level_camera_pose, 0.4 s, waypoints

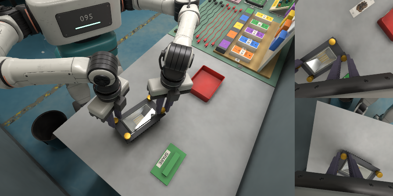R -76 537 254, 1 100 0, 48 0 88, 28. L 96 538 305, 0 100 0, 96 0 26, 21. Base. Camera 613, 6 84 55, 100 -7 0
R481634314501600500548500588028 L524634326500600500596500526021 B500500500

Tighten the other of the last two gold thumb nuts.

R481634313500600500582500558000 L524634326500600500575500566033
